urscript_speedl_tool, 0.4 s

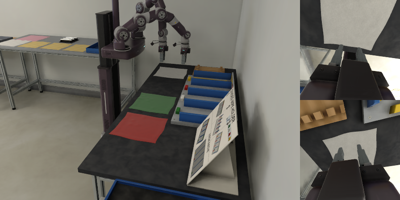R 283 621 2006, 0 100 0, -29 -1 -96, 44. L 108 619 2060, 0 100 -1, -28 -1 -96, 43. Base. Camera 1567, 0 44 90, 100 0 0

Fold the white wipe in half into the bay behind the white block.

speedl(in_tool([-0.001, -0.001, 0.024, 0.00, 0.00, 0.00]), a=5) # right
rq_move(135) # right
speedl(in_tool([-0.002, 0.001, 0.023, 0.00, 0.00, 0.00]), a=5) # left
rq_move(137) # left
set_base([0.000, 0.000, 0.000])
